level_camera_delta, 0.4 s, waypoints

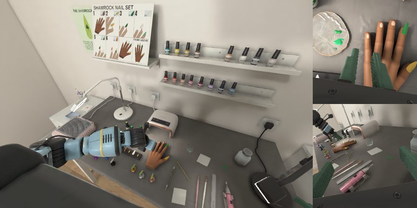R 464 530 86, -59 7 80, 81 9 59, 110. L -38 625 406, 22 89 40, 88 -1 -47, 22. Base. Head 19 38. Camera 692, 0 61 79, 100 0 0

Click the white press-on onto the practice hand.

R500500500 L394506465500492501500 B500500500 E500500
